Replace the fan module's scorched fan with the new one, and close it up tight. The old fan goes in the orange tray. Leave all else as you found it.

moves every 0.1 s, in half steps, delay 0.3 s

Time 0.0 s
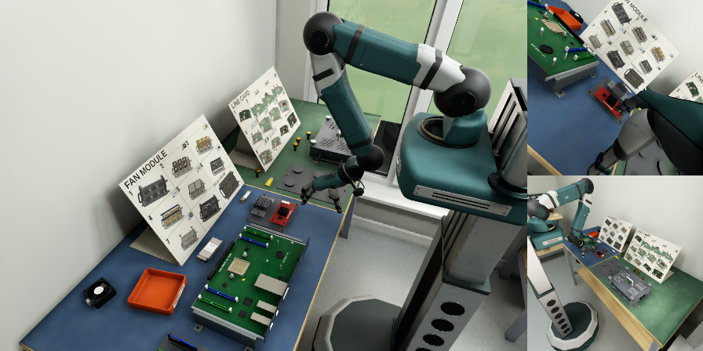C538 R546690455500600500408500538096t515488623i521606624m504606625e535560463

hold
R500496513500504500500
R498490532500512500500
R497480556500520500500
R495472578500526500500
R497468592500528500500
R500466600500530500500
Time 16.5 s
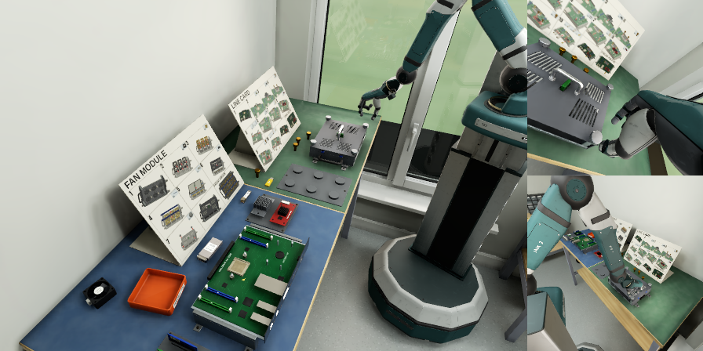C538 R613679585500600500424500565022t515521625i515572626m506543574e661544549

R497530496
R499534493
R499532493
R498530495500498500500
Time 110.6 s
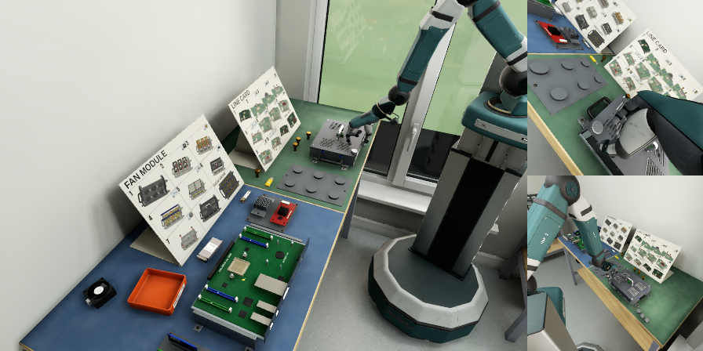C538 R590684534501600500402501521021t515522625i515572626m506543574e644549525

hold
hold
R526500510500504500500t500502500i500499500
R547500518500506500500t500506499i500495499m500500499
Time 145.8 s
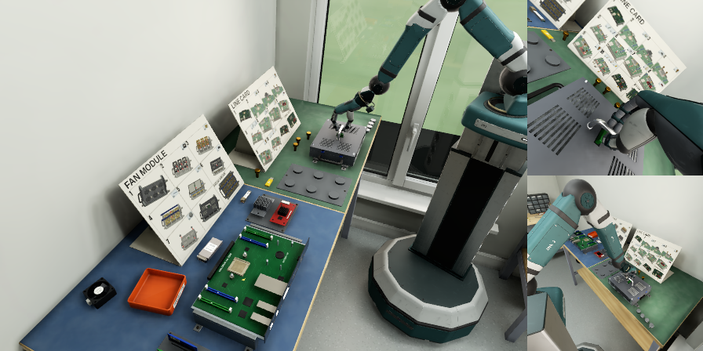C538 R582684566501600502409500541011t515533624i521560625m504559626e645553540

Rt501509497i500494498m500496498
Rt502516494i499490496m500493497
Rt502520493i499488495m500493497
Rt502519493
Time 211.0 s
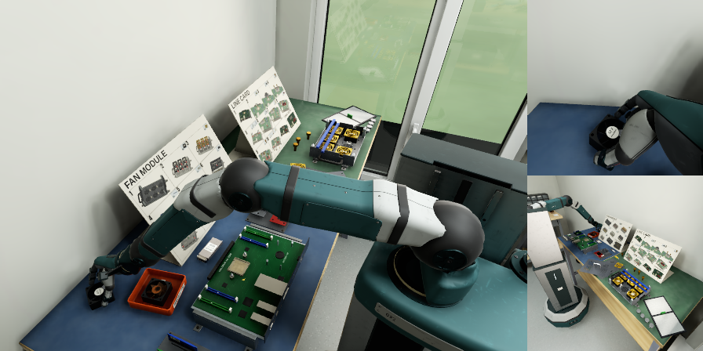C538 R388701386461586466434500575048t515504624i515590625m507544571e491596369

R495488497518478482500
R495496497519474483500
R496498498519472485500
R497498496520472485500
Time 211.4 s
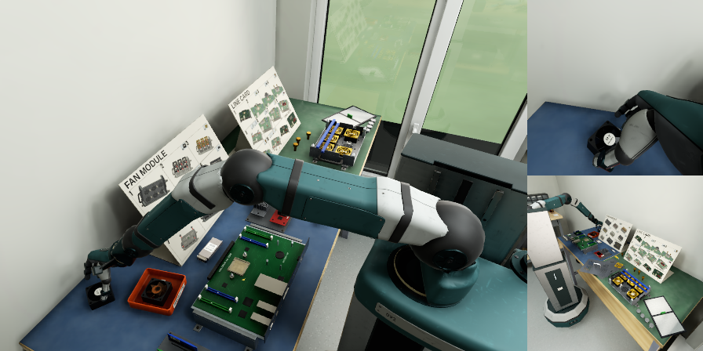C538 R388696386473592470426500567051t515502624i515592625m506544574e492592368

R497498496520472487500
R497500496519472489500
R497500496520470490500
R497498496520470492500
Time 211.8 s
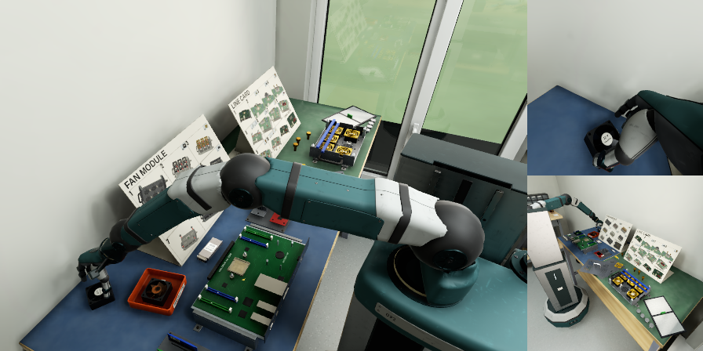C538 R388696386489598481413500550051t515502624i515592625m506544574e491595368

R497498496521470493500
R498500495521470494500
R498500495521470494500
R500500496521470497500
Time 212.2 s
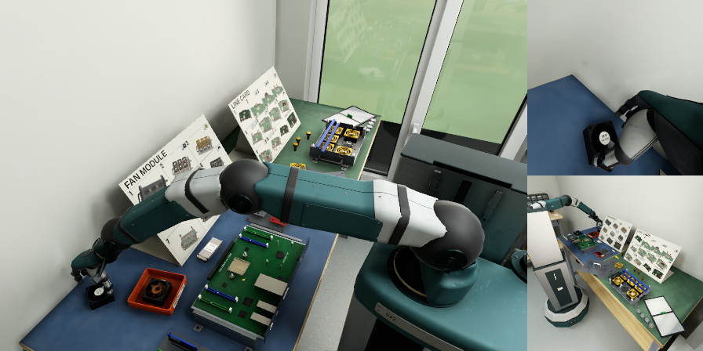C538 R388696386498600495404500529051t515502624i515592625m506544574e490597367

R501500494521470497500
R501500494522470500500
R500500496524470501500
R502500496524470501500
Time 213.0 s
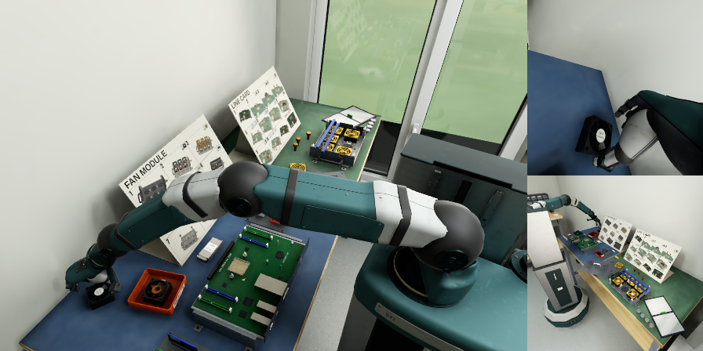C538 R388696385495596529401500483051t515502624i515592625m506544574e490595364

R504502497521480508500
R502502496515484505500
R501500498510490503500
hold
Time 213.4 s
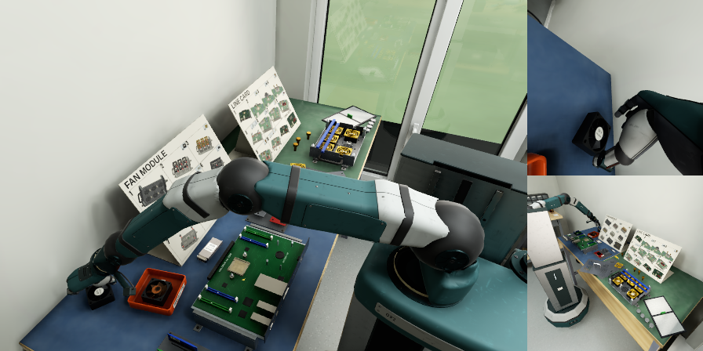C538 R388696385483589543407500464051t515502624i515592625m506544574e490593363

hold
hold
hold
R503514499
R504526497
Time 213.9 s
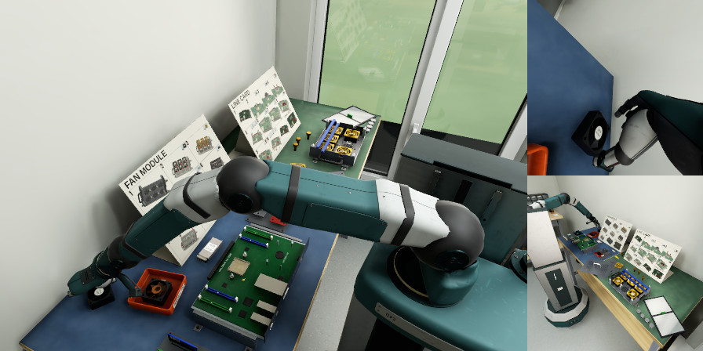C538 R388696385480586546408500460051t515502624i515592625m506544574e490592363

R503528499
R501524498
hold
R500504500
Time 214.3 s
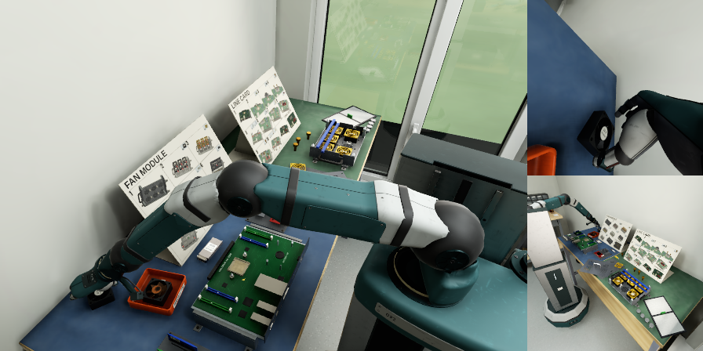C538 R388700385481587546408500460051t515502624i515592625m506544574e490595363

hold
hold
Rt500505500i500495500
hold
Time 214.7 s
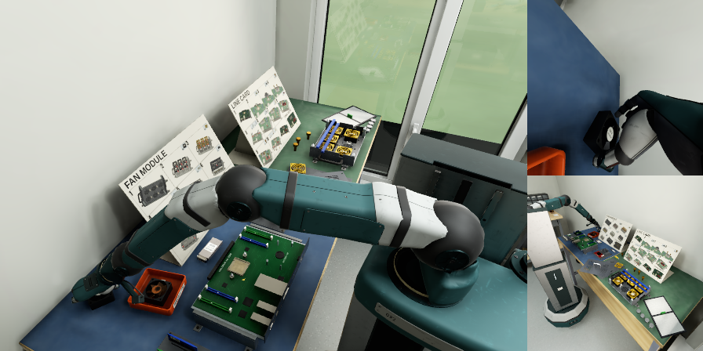C538 R389702385480587546408500460051t515502624i515592625m506544574e490597363

Rt500505500i500495500
Rt501505500i500495500
Rt501505500i500495500
Rt501500500i500495500
Rt500498500i500495500
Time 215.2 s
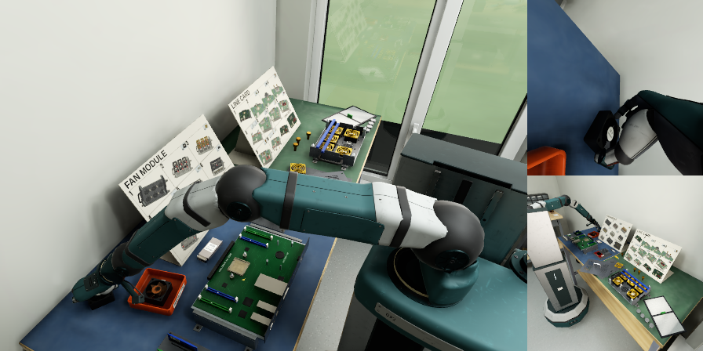C538 R389702385480587546408500460043t515507624i515586625m506544574e490597363

Rt500501500i500499500
Rt500506500i500496500m500500499
Rt500510500i501493500m500500497
Rt500511499i501490499
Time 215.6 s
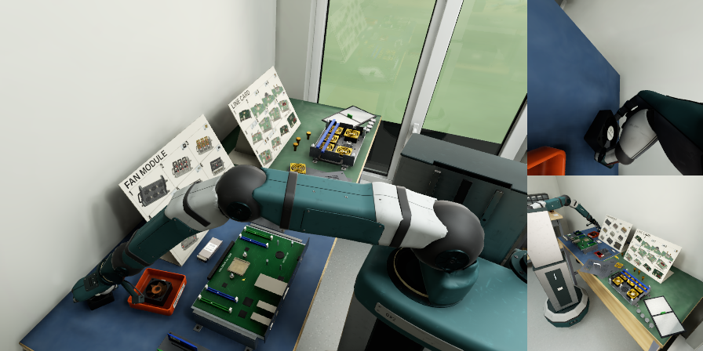C538 R389702385480587546408500460039t515508624i515581625m506544574e490597363

R500498500496504500500i501490499m500500497
R497498501490510497500t501511499i501489499m500500497
R496500503485516495500m500500497
R499500502481520493500m500500497
R499498502479522492500m500500497
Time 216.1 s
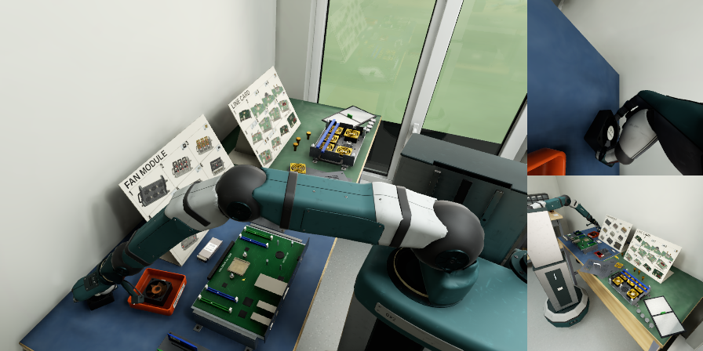C538 R388702385483588544407499464037t515510624i515581625m507544570e490597363

R498500504480522495500
R498500504479524497500m500500497
R498500504479524497500
R498500504481524498500
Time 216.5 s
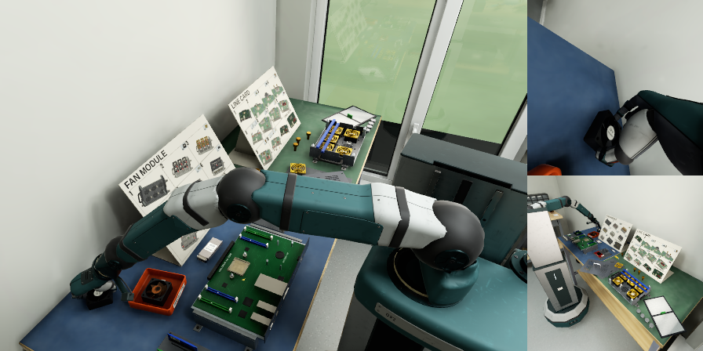C538 R388702385493595532402500479037t515510624i515581625m507544567e490599364

R500500504481524498500m500501498
R500500504480526499500
R500500504482526500500
R500500504481524502500
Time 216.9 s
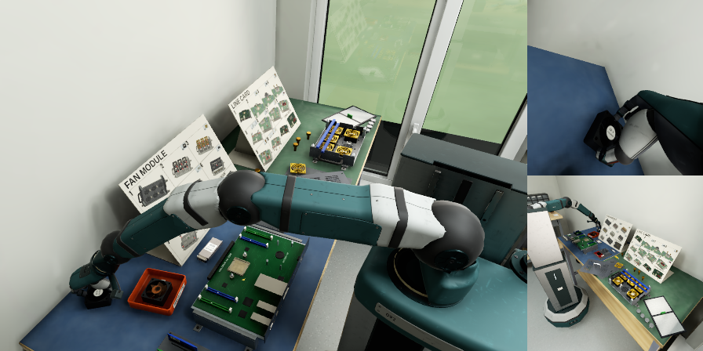C538 R388702385500598518400500497037t515510624i515581625m507544564e490601365

R501500503483524503500
R501500503483524503500
R501500503483524503500
R501502503486520502500
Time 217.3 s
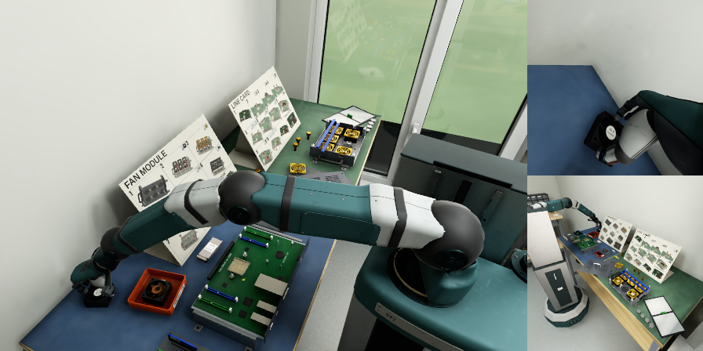C538 R388702385500600504401500516038t515510624i516581625m507545563e490602366

R501502503490514502500
hold
R502500501
hold
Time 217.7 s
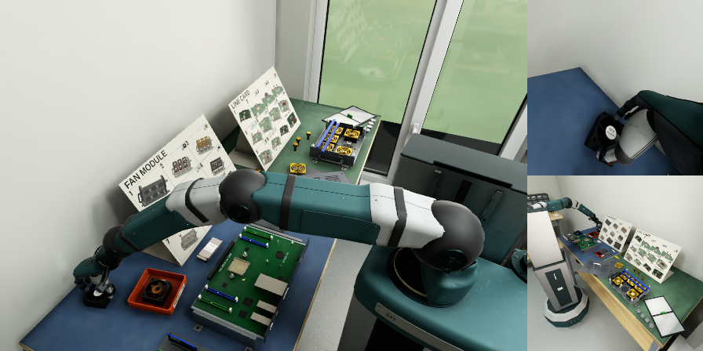C538 R388702385498600494405500531038t515510624i516581625m507545563e490602367

hold
Rt502513499i500486498
R500496500t503520498i501480497
R500480500t503522498i501478497
R501460498t503523497i502478496
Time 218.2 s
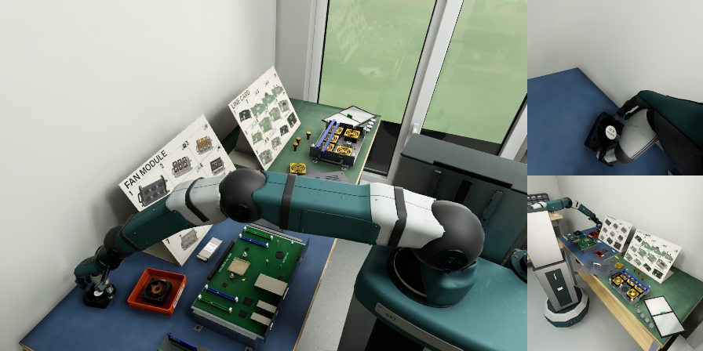C538 R388702386498600493405500531038t515510624i516581625m507545563e490601367

R504438497t501523497
R510426498
R534426494
R560434487
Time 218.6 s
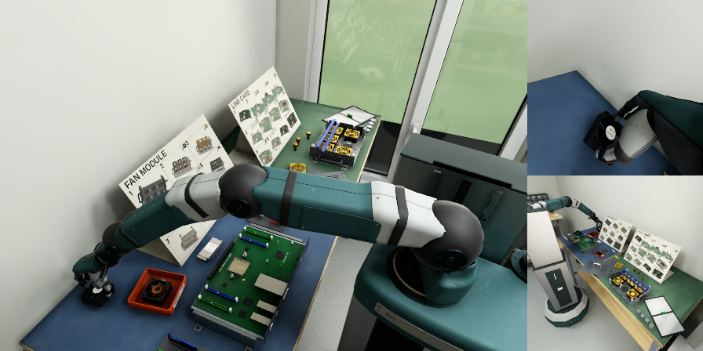C538 R388696385498600493405500531037t517511624i514580625m507545563e491594367

R580448481498502499500
R594464481
R598472486
R599478493501502498500
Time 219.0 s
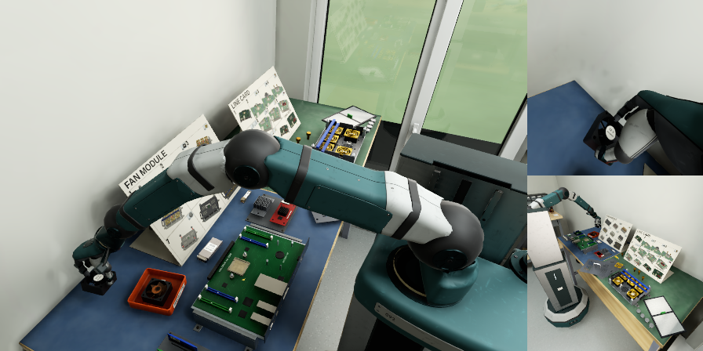C538 R398681384497600493405499532037t517511624i514580625m507545563e497572365

R601486502501504498500
R603492512499508497500t499523497i503478496
R601496520499510497500
R600500527499510497500
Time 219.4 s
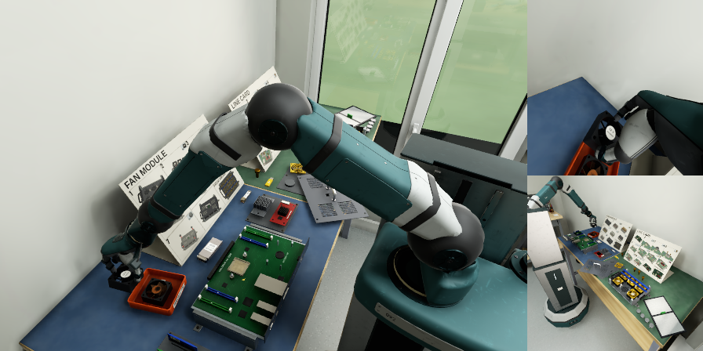C538 R419675381497600493406499533037t517511624i514580625m507545563e507556365

R596502527501510498500
R590500526500512500500
R572500522500510500500
R550502516499506497500
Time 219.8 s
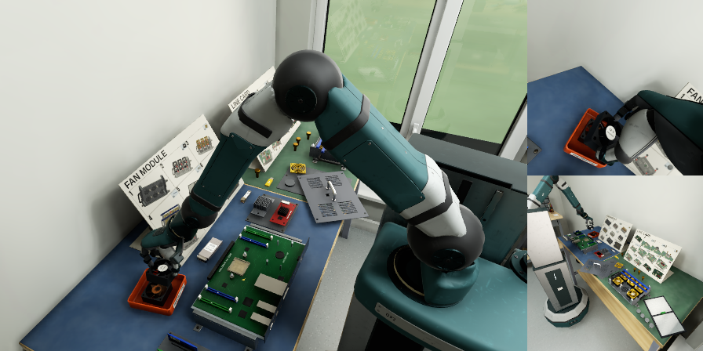C538 R441674385497600493408500540037t515511624i515580625m507545563e516547367

R526502510
hold
hold
R500500500500500500500
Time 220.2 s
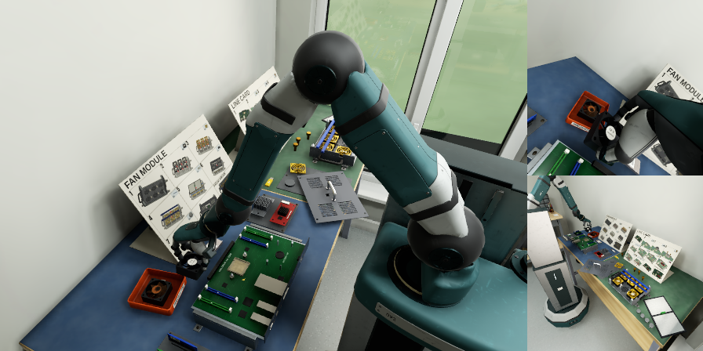C538 R455674389496600493411500546037t515511624i515580625m507545563e521543369

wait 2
B497500500
B492500499
B486500498
B481500497
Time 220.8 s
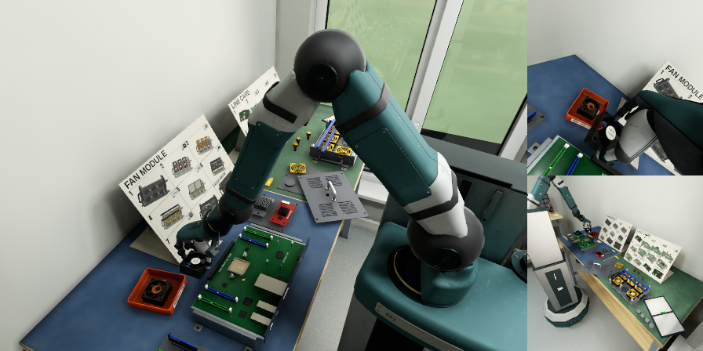C538 R455675389497600493411500546037t515511624i515580625m507545563e521543369

B475500496
B470500496
B465500495
B460500494
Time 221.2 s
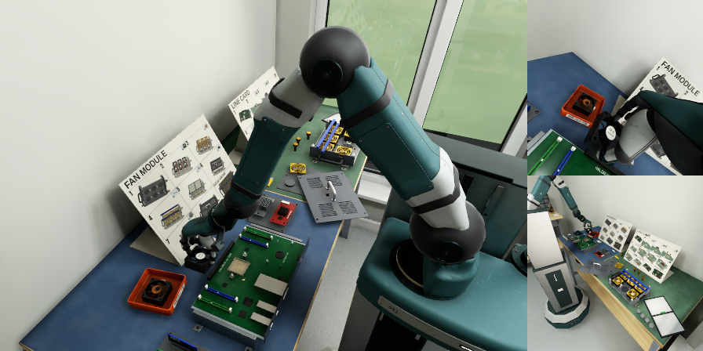C538 R459675396497600493411500546037t515511624i515580625m507545563e525543376

B455500494
B450500494
B447500493
B443501492
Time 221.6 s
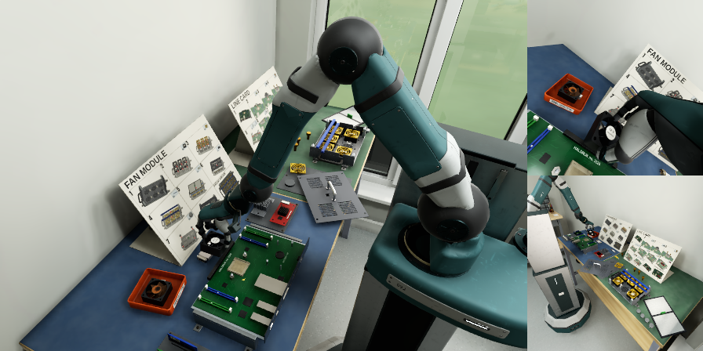C538 R469675411497600493412500548037t515511624i515580625m507545563e535543391

R500498500 B440501492
B437500493
B434500493
B431501491
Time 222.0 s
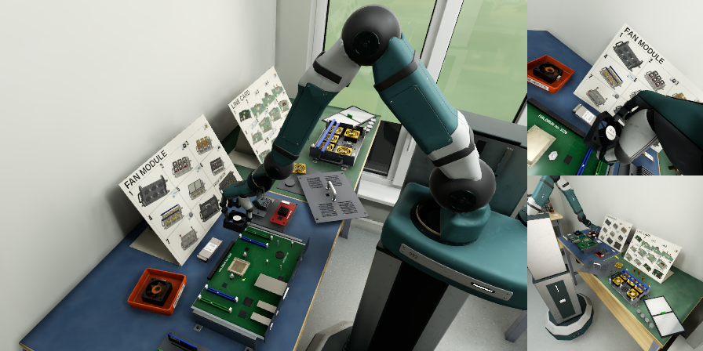C538 R484675434496600493413500550037t515511624i515580625m507545563e550543413

B430501491
B428501492
B428501492
B426501491
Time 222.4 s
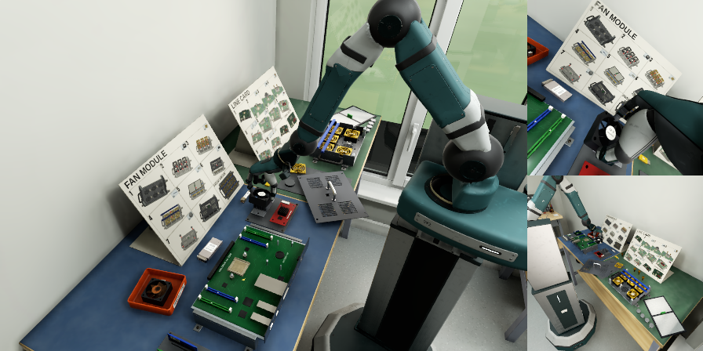C538 R502674460496600494415500552037t515511624i515580625m507545563e569543438

B426501492
B427501492
B428500492
B430500492
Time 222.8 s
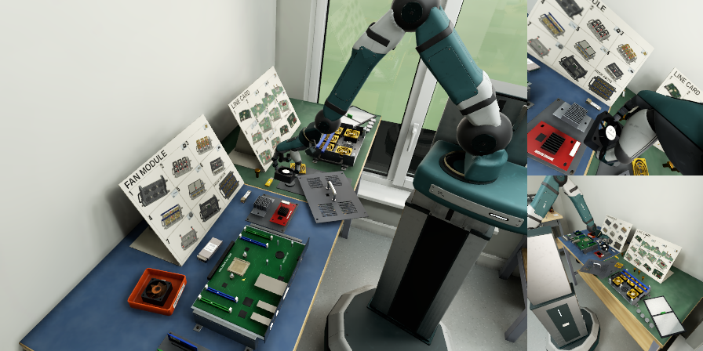C538 R524674489496600494416500554037t515511624i515580625m507545563e590543465

B432501491
B433501490
B436500493
B439500494
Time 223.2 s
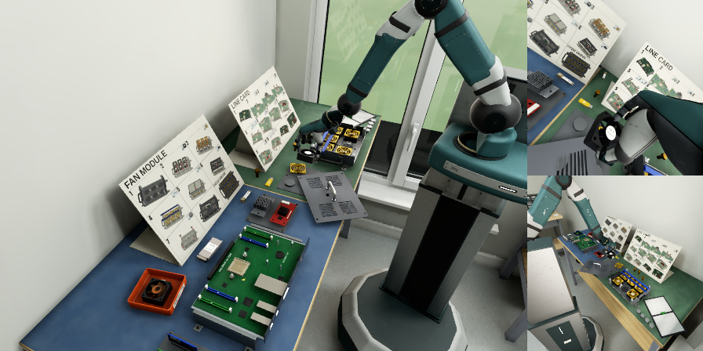C538 R545674516496600494417500556037t515511624i515580625m507545563e610543490

B442501492
B445501492
B450500495
Rt502523497 B454500496
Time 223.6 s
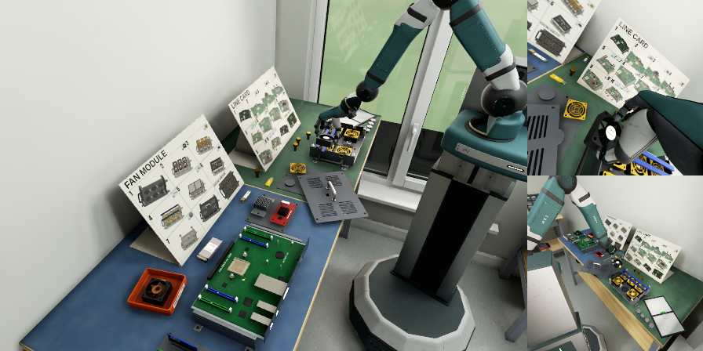C538 R565674539496600494419500558037t515511624i515580625m507545563e629543512

B459500494
B463500495
B469500496
B474500496
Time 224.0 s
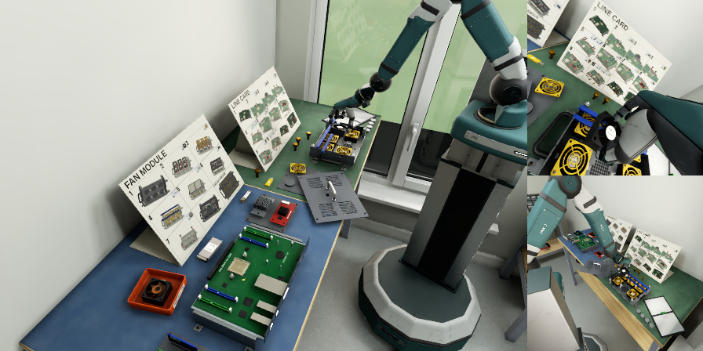C538 R580674558496600494420500560037t515511624i515580625m507545563e643543528

B479500497
B485500498
B491500499
B496500500
